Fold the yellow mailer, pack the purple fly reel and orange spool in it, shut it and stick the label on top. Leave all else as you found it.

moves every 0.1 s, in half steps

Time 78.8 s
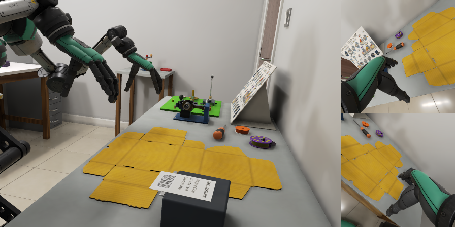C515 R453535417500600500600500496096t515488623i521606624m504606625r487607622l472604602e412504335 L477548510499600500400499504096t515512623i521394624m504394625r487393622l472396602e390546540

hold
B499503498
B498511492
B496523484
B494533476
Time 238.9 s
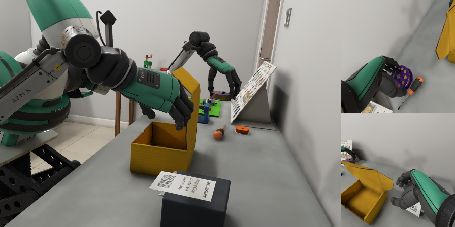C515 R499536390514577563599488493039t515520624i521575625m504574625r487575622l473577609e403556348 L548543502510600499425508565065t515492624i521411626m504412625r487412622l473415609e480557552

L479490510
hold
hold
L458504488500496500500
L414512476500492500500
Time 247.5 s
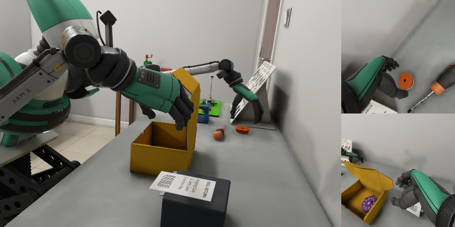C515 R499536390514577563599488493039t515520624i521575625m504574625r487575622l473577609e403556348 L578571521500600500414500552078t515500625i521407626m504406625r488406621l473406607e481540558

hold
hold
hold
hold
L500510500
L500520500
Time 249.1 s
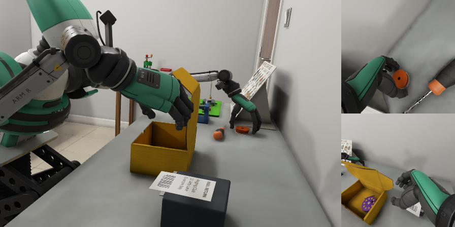C515 R499536390514577563599488493039t515520624i521575625m504574625r487575622l473577609e403556348 L578581521500600500414500551069t515495625i521411626m504411625r488411621l473413610e480545559

Lt500489500i500511500m500512500r500512500l499510500
Lt500490500i500511500m500512500r500512500
Lt500490500i500510500m500505500r500505500
Lt500502500i500505500m501500500r500505500l500503500
Lt500498499i500501499m500500499r500503500l500504500
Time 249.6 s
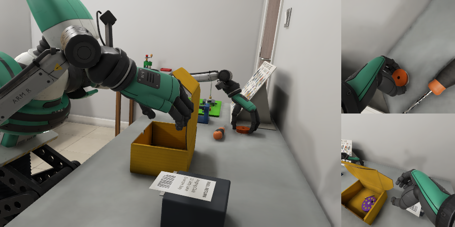C515 R499536390514577563599488493039t515520624i521575625m504574625r487575622l473577609e403556348 L579581521500600500414500551051t515488625i521422626m504421626r488424622l472422609e480545559

Lt501491499i500504499m500503499
Lt501482498i500506499m500505499
Li499507499
Lt501483498i499511499m500507499r500503500l500502500
Li499512499m500508499r500504500l500503500
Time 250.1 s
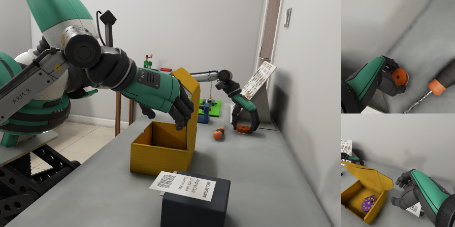C515 R499536390514577563599488493039t515520624i521575625m504574625r487575622l473577609e403556348 L579581521500600500414500551046t515483624i521422625m504423625r488427622l472425609e480545559

Ll500503500
Lt501484497
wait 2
L497486500
L496474501
L496466501e498482504
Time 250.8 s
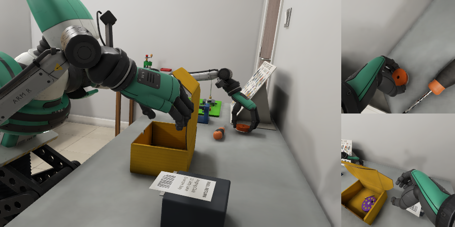C515 R499536390514577563599488493039t515520624i521575625m504574625r487575622l473577609e403556348 L578578521500600500414500551045t516484624i521423626m504424625r488430622l473428609e480544559

L493464501
L490450495
L486438493
L471436496
L451444505
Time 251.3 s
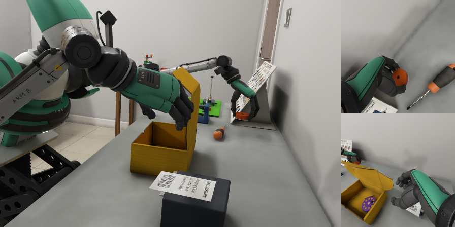C515 R499536390514577563599488493039t515520624i521575625m504574625r487575622l473577609e403556348 L575565520500600500414500551045t516484624i521423626m504424625r488430622l473428609e479539561

L429460515
L414474523
L408484528e437496574
L414486526t500484497
L443492517
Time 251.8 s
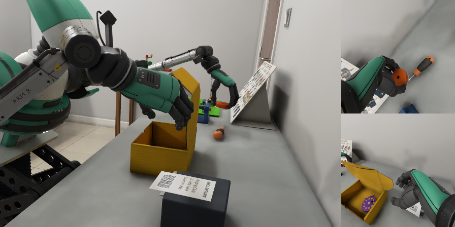C515 R499536390514577563599488493039t515520624i521575625m504574625r487575622l473577609e403556348 L554558525501600500414501551045t515484624i521423626m504424625r488430622l473428609e465538578

hold
L497500500
hold
hold
R496486501e501492504 L498486501e500496497
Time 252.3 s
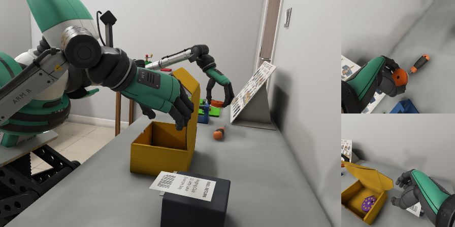C515 R499536390514577563599488493039t515520624i521575625m504574625r487575622l473577609e403556348 L551558526500600500414500551045t515484624i521423626m504424625r488430622l473428609e463538580

R496472501499500498500e501480507 L497470500500500497500e499490493
R496456501e499464511 L496454501e497476490
R496450501e498456513 L496448501e497466487
R497440500e502450514 L498440501e500460484
R500448500500500500500e500452513 L500446500e500462484
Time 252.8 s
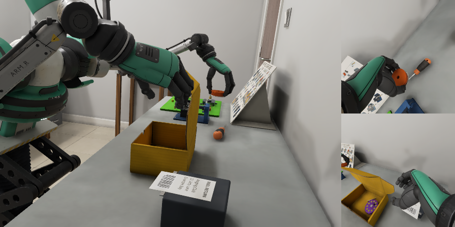C515 R498524390515577562599487493039t515520624i521575625m504574625r487575622l473577609e404547351 L551545526501600500414501552045t515484624i521423626m504424625r488430622l473428609e463531577

R500456500e498456513 L500454500500500500500e497464487
R500460500e495456512 L500460500e495464488
R500458500e495454512 L500458500e495460488
R500458500e493454511 L500458500e494460487
R500462500e495456512 L500460500e494460487
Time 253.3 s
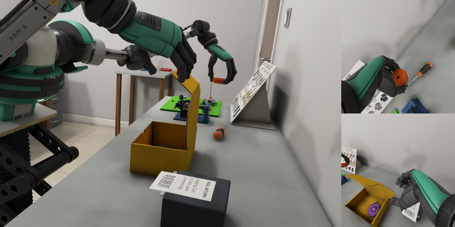C515 R498512390515577563599487493039t515520624i521575625m504574625r487575622l473577609e403534354 L551533526501600500414501552045t515484624i521423626m504424625r488430622l473428609e462521573

R500462500e495456512 L500462500e494460487
R502460499e496454511 L501462502e494460487
R500464500e496456511 L502464499e496462485
R502464499e498458513 L502464499e497464481
R503468500e499460514 L502466499e497466481
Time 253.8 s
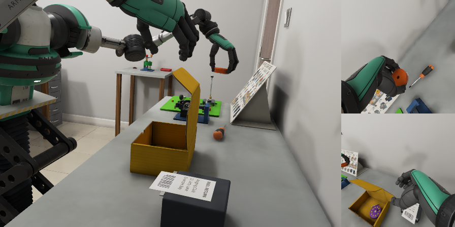C515 R498502390515577563599487493039t515520624i521575625m504574625r487575622l473577609e402523357 L551524526501600500414501552045t515484624i521423626m504424625r488430622l473428609e461511569

R503478500501500502500e496466514 L501478502501500502500e494472484
R502492499500500503500e501484510 L501494502e498490486
R502500499 Le501504492
L502504499
hold
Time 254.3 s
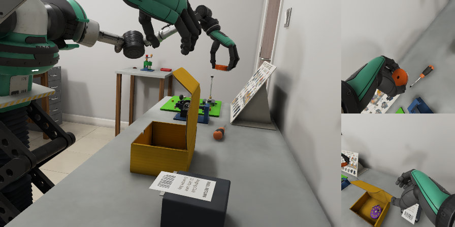C515 R499500390513577563599488493039t515520624i521575625m504574625r487575622l473577609e402519359 L551522526500600501414500552045t515484624i521423626m504424625r488430622l473428609e460508566

hold
L466514476500498500500
L435534451500496500500
L420546440500494500500
L420544440498494501500
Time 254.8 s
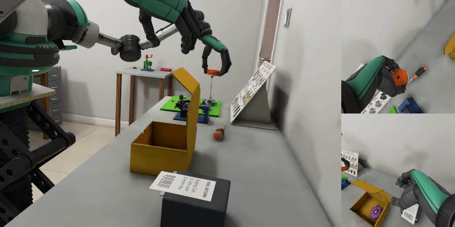C515 R499500390514577563599488493039t515520624i521575625m504574625r487575622l473577609e402519359 L541528518501600501413500549045t515484624i521423626m503424625r488430622l472428609e455513571

L420546440498494501500
L423546440500494500500
L423546440500494500500
L423544440498494501500
L424542438498496501500
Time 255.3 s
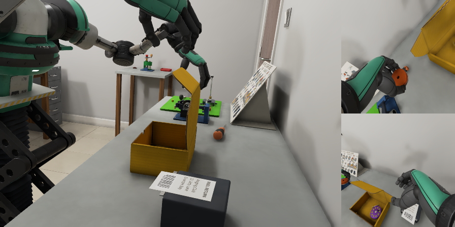C515 R499500390514577563599488493039t515520624i521575625m504574625r487575622l473577609e402519359 L520540502501600500410501544045t515484624i521423626m503424625r488430622l472428609e449519576

L429540435498496501500
L436536428498494501500
L447528422498494501500e519528458
L460520413501494502500e530528440
L469514405501496502500e536528425
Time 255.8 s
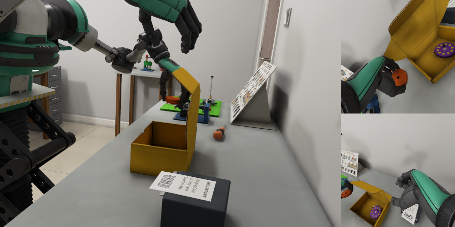C515 R499500390514577562599488493039t515520624i521575625m504574625r487575622l473577609e402519359 L505549482500600500408500540045t515484624i521423626m503424625r488430622l472428609e451527567

L477508399500496500500
L481504398499494498500
L488510403500494500500
L497524416500496500500
L507554447
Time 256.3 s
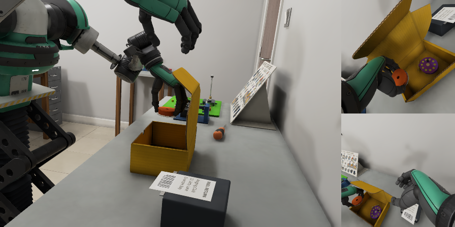C515 R499500390514577562599488493039t515520624i521575625m504574625r487575622l473577609e402519359 L501553456500600501407500536045t515484624i521423626m503424625r488430622l472428609e459532544

L517582477
R500498503 L515596496e481526508
L506592500497500500500e481522511
L501570502t500484498m501507498
L501544502
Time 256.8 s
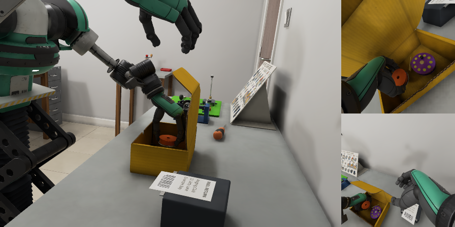C515 R499500390514577562599488493039t515520624i521575625m504574625r487575622l473577609e402519359 L503575453500600500407500536045t515484624i521423626m504424625r488430622l472428609e455538543

L500530503
L500522503
L500512500
L500504500
hold
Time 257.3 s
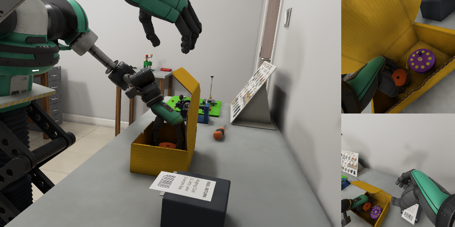C515 R499500390514577562599488493039t515520624i521575625m504574625r487575622l473577609e402519359 L503580453500600500407500536045t514484624i521424626m504424625r488430622l472428609e454540544

hold
L500500500t501487499i500507499m501505499
L501494502502498499500t500496500i500502500m500502500
L500458500t500501500i500499500m500499500r500499500l500499500
L497418500500500500500t500501500i500499500m500499500r500498500l500498500
L491398502t500501500i500498500m500498500r500497500l500497500
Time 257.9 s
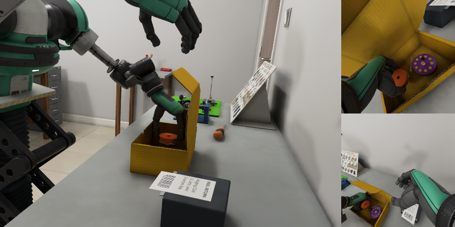C515 R499500390514577562599488493039t515520624i521575625m504574625r487575622l473577609e402519359 L503569453500600500406501535049t514487624i521422626m504423625r488429622l473426609e455538543

L485400507t500499500i499500500m500500499r500499500l500499500e524468498
L483408517497500503500t500503500i500497500m500497500r500497500l500497500
L486420536491500502500i500497500m500497500r500495500l500495500
L493440563484500503500t501507500i500493500m500493501r500487500l500488500
L500456587477500504500t501501500i500498500m500497500r500492500l500494500
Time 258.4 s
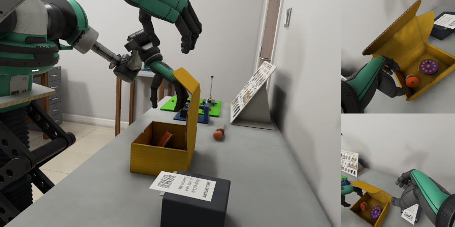C515 R499500390514577563599488493039t515520624i521575625m504574625r487575622l473577609e402519359 L500548463499600491406502535059t515491624i521417626m504417626r488419622l472417609e457532550

L506464600471500506500i500499500r500494500l500495500
R503504503 L509466600471500506500t500495500i500502500m500503500r500501500l500501500
R512530508 L514468593471500506500t500495500i500501500m500501500e437464606
R521558516 L519470581470500505500t500491500i500503500m500502500r500504500l500503500
R527574519 L532470557470500505500t500497500i500504500m500503500
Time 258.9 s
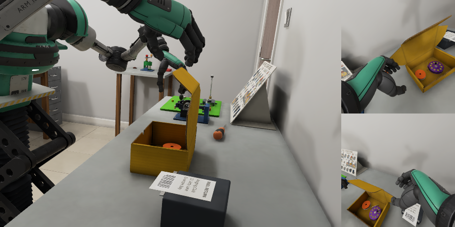C515 R502507392514577563599488493039t515520624i521575625m504574625r487575622l473577609e402521360 L504539486495593464406507533051t515484625i521419626m504419625r488419622l473418609e442526578

R528576521 L546474529471500506500t500496500i500502500m500502500r500504500l500504500
R530574519502500499500 L562476499471500506500t500499500i500502500m500502500r500502500l500501500
R530574519 L576480478470500505500i500502500r500504500l500504500
R530576519 L583480461470500505500t500493499i500505499m500502499
R526570518 L580484458473498505500t500498500m500505500
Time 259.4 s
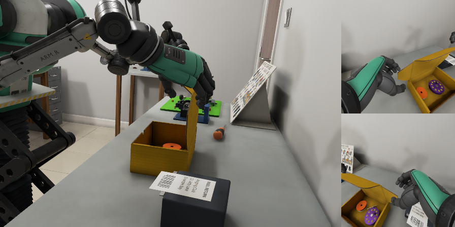C515 R509527398514576563599488493039t515520624i521575625m504574625r487575622l473577609e402529365 L522533481490580441406511531042t515480624i521424625m504422625r488424622l473422609e445529573

R515542511499500498500 L551490470483498501500t500495500m500502500
R504516505 Lt500501500i500501500
Lt500497500m500501500
Lt500502500
R500498500 L500500500500500500500
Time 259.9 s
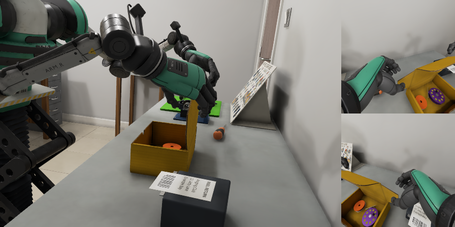C515 R510531399514576563599487493039t515520624i521575625m504574625r487575622l473577609e402531367 L526532479490577437405512530038t515479624i521426625m504425625r488425622l473423609e448531568

hold
R502498499
R502496499
hold
hold
hold
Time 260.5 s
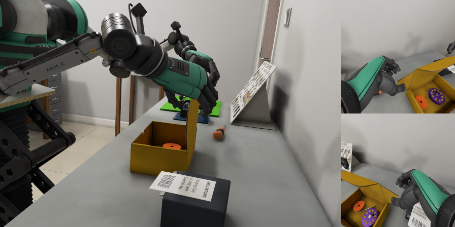C515 R511531399514576563599487493039t515520624i521575625m504574625r487575622l473577609e403531367 L526532479490577437405512530040t515480624i521426625m504425625r488425622l473423609e448531568

R501512510t501501500r500498500l500498500 L498510491t500499500r500503500l500503500
R503524519t501506500i500498500m500499500r500495500l500496500 L497520481t500495499i500502500m500501500r500505500l500505500
R504530523500500503500t500502500m500498500r500497500l500499500 L496528477t500498500i500501500m500502500r500502500l500501500
R505528522t500504500i500496500m500495500r500495500l500496500 L496528477t500496500i500504500m500505500r500505500l500504500
R504530523t500503500i500496500m500495500l499496500 L496526477i500504500l500504500
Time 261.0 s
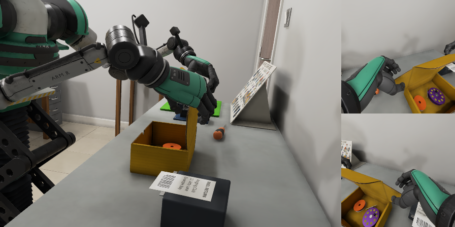C515 R512536403513577563599488493034t515523624i521572625m504572625r487571622l473574609e403533369 L525537474490577437405512530035t515477624i521427625m504427625r488428622l473426609e448533566

R502528521i500496500m500495500 L496524480t500497500m500505500
R502516512t500501500i500499500m501500500l500498500 L497516487t499500500i500501500m500501500
R501504504t500505499i500498500m500499500 Lt500496499i500501500m500501500
Rt499500500i500500501 Lt500499500m500501500
Rt500504499i500497499m500498499r500495500l500496500 Lt500498500m500501500r500504500l500503500
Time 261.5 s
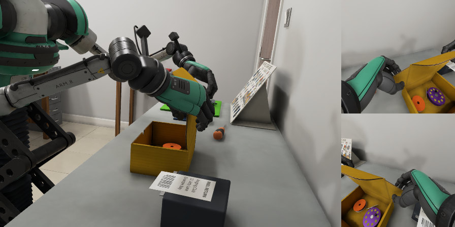C515 R512540406513577563599488493025t515528624i521569625m504568625r487568622l473570609e402535370 L525541471490577437405512530027t515473624i521431625m504431625r488432622l473430609e448535564

Rt500499501i500498500m500498500r500497500l500498500 Lt500495499i500503499m500502499l500504500
R500500500t500503501i500494500m500496501r500494500l500495500 L500498500t500497500i500504500m500504500r500505500l500505500
Ri500497501m500496501r500494500l500495500 Lt500497500m500504500r500505500l500505500
Rt500504500i500495500m500495500l500495500 Lt500499501m500504501r500505500l500505500
Rt500506500i500494500m500494500r500494500l500495500 Lt500498500i500503500m500504500r500505500l500505500
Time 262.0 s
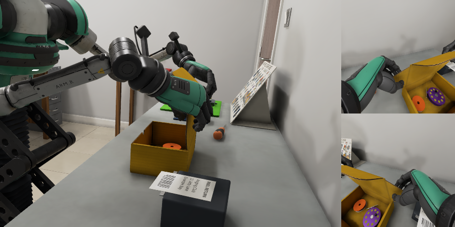C515 R512540406513577563599488493018t515531625i521563626m504563626r487560622l473563609e402535370 L525541472490577437405512530020t515470624i521435625m504436625r488439622l473437609e448535564

Ri500494500m500494500r500494500l500494500 Lt500497500i500504500m500505500r500506500l500505500
Rt500505500i500494500m500495500r500494500 Lt500496500m500505500r500505500l500505500
Rt500505500i500494500m500494500r500494500l500494500 Li500504500m500505500r500506500l500505500
Rt500505500i500494500m500494500l500494500 Lt500497500i500504500m500505500r500505500l500506500
Rt500505500i500494500m500494500l500496500 Lt500496500i500504500m500505500
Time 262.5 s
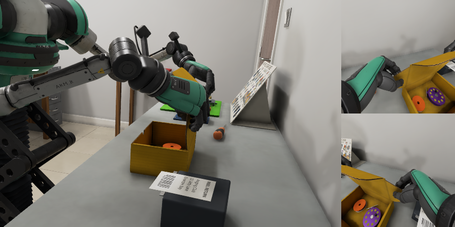C515 R512540406513577563599488493002t515538625i521555626m504554626r487552622l473555610e402535370 L525541471490577437405512530009t515466624i521440625m504443625r488447622l473445610e448535564

Rt500502499i500497499m500499499r501497499l500496500 Li500504500m500505500
Rt500508497i499495498m500499499r500497500l500496500 Lt499496500i500504500m500505500
Rt501513495i499493497m500498498 Lt499496500i500504500
Rt501516494i499492496m500497498 Lt500496500i500504500m500500499
Rr501496498 Lt500499500i500501500m500502499r500501500l500501500
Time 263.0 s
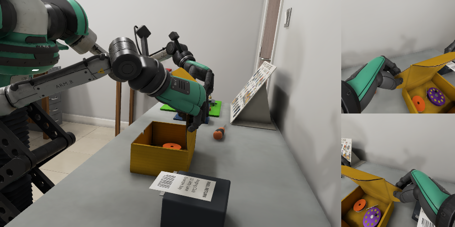C515 R512540406513577563599488493000t515539624i521553626m504552625r487549622l473550610e402535370 L525541472490577437405512530000t515462625i521445626m504448626r488449622l473447609e448535564

Ri500491497m500497499 Lt501494498i500503499m500503499r500503500l500503500
Lt501489496i500505497m500505498
R497498500500502500500 Lt501486495i500507497m500505498
R491500502500512500500 L493502501500488500500r500503499
R485502504500524497500 L486502502499476498500i499507498m500505498
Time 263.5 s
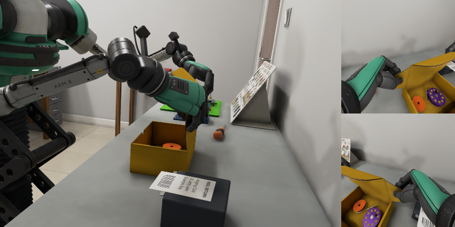C515 R512540406515577562599488490000t516539624i522553626m504552625r487549622l473550610e401536369 L525541471492577436404512527000t516460624i521446625m504448626r488451622l473450609e447535565

R481502506502528496500 L480502501497470497500
R482502507502530496500 L480502501496470495500r501503498
R485502507500530497500 L482504500497470497500
R484504509499530496500 L482504500497470497500
R481504508500528497500 L482504500497470497500
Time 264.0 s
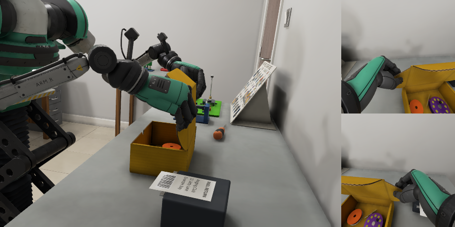C515 R508541407535575556592484464000t515539624i522552626m504552625r487550622l473550610e392540369 L521541472512575435401516500000t515461624i520446625m503448626r487450622l473450609e441540566

R482504510500530497500 L482504500497470497500
R485506513503532497500 L482504497497468500500e488528476
R486506514503534497500 L481504493497464500500e490530467
R486506517502536499500 L482506491497462500500
R487508519503538500500 L482506489494464500500
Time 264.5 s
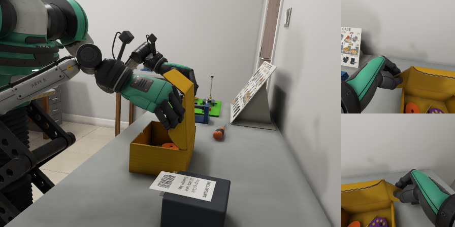C515 R504541409552573544577482438000t515539624i522553626m504552625r487550622l473550610e388547375 L517542471533573440406518470000t515460624i520447625m503448626r487450622l473450609e437548559

R487508519504536499500 L481506487496464501500
R488508520503536500500e511528543 L481506487496464501500
R489508525503536500500t501514495r501495497e518526545 L483506483497464500500
R492508528503536497500 L482508479497464500500
R493510532503534497500 L482508476494464500500
